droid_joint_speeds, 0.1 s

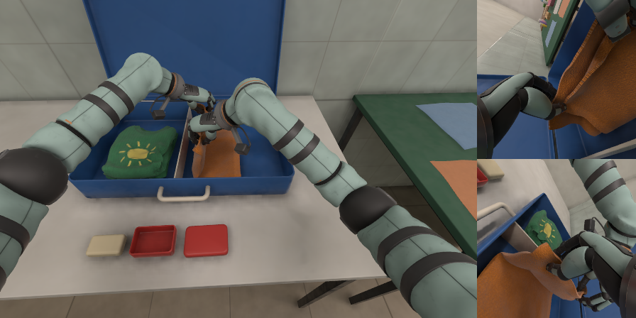R joints 69 18 -31 85 80 -82 -6, 592 66 131, 29 14 -95, 17 97 19, 2, tips 14 34 103, 18 50 105, 3 47 105. L joints 84 32 -45 50 109 -66 -47, 724 68 129, 38 -7 -92, -15 98 -14, 1, tips 15 -36 103, 18 -50 105, 3 -49 104. Torso joints 174. Base. Head -3 36. Camera 194 -4 507, 66 -4 -75, -5 -100 1

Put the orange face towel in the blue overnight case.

[-0.11, 0.13, 0.04, 0.10, 0.11, -0.03, -0.05, 1.00, 0.000, 0.000, 0.000, 0.000, 0.000, 0.000, 0.000, 0.000, 0.000, 0.04, -0.15, -0.04, -0.10, -0.11, 0.09, 0.02, 1.00, 0.000, 0.000, 0.000, 0.000, 0.000, 0.000, 0.000, 0.000, 0.000, 0.000, 0.000, 0.000, 0.00, 0.00, 0.00]
